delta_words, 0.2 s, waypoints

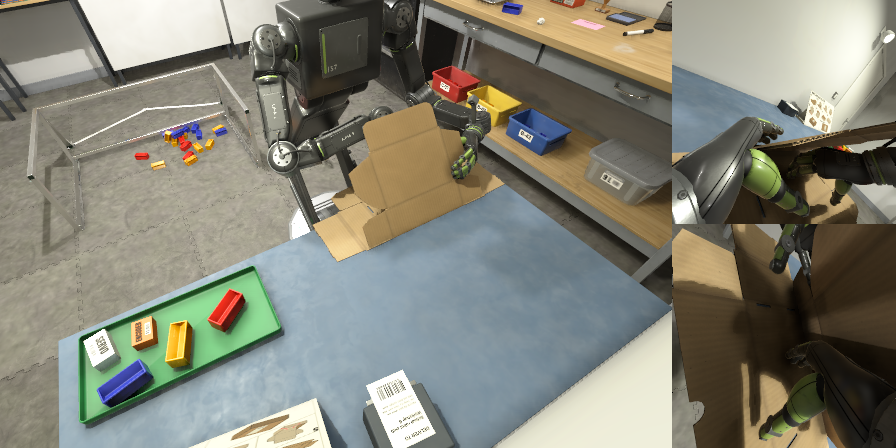R 157 739 798, -24 93 -27, 90 11 -42, 96, tips 15 -12 123, 19 108 123, 5 106 125, -13 107 122, -28 104 102. L 293 664 841, -90 25 -35, -31 20 93, 96, tips 15 13 123, 21 -106 124, 4 -106 125, -13 -105 122, -28 -105 102. Base. Camera 760, -3 74 67, 100 4 0

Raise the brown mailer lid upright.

R left 2 down 6 away 1 tipaway 1 tipleft 2t500501501i506496502m499501500r500500500 L right 27 up 41 near 65 tipaway 21 ccw 9 tipleft 12t500500500i499500500m500500500r499501500l499500500 B500500500
